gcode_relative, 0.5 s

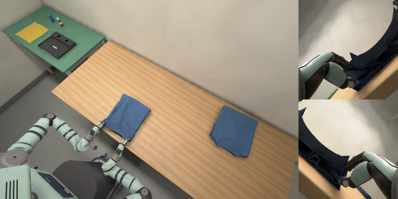R 492 -120 43, 80 -1 -60, 60 0 80, 30, tips 13 18 105, 18 60 105, 3 61 105. L 490 99 43, 80 -1 -60, -60 0 -80, 30, tips 13 -18 105, 18 -60 106, 4 -61 105. Base. Camera 458 -328 1048, 36 23 -90, 55 -84 1

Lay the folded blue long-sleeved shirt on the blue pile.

T1 G91 G1 X-18.9 Y-0.3 Z4.6 A0.0 B0.0 C0.0 S29.8
T2 G91 G1 X-19.3 Y-0.2 Z3.9 A0.0 B0.0 C0.0 S29.9
